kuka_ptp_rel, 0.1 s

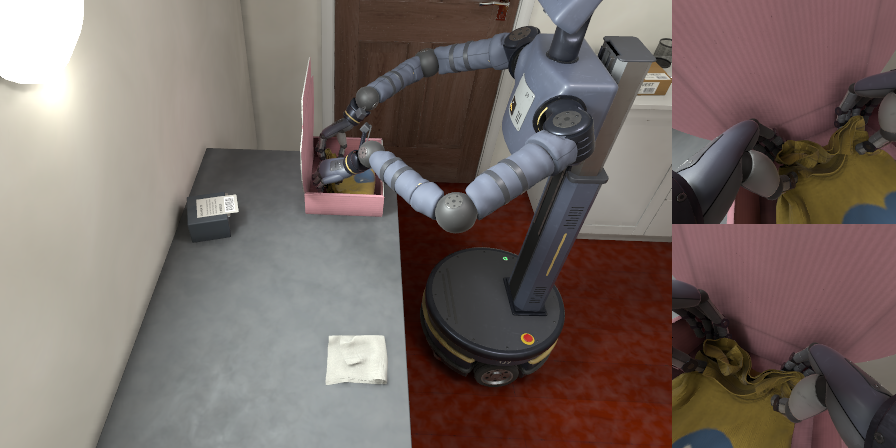R joints 61 32 -72 88 44 -55 67, 641 -74 853, 1 36 -93, 100 -3 0, 24, tips 15 27 124, 21 67 126, 4 67 125, -13 67 122, -28 69 109. L joints 67 32 -81 89 42 -49 73, 642 47 866, 6 -36 -93, -100 3 -7, 28, tips 15 -25 124, 21 -68 126, 4 -68 126, -12 -69 122, -28 -71 110. Torso joints 666. Base. Camera 605 1259 1879, 1 -71 -70, -100 -2 1

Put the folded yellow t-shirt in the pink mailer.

R: PTP_REL {A1 -0.12, A2 0.23, A3 0.15, A4 0.69, A5 -1.04, A6 0.12, A7 0.55}
R: GRIP(27.4)
R: SET_thumb({thumb_x -0.1, thumb_y -1.1, thumb_z 0.0})
R: SET_ring({ring_x 0.0, ring_y 1.4, ring_z -0.1})
R: SET_little({little_x 0.1, little_y 0.9, little_z 0.0})
L: PTP_REL {A1 0.04, A2 0.31, A3 0.30, A4 0.94, A5 -1.19, A6 -0.26, A7 0.57}
L: GRIP(28.8)
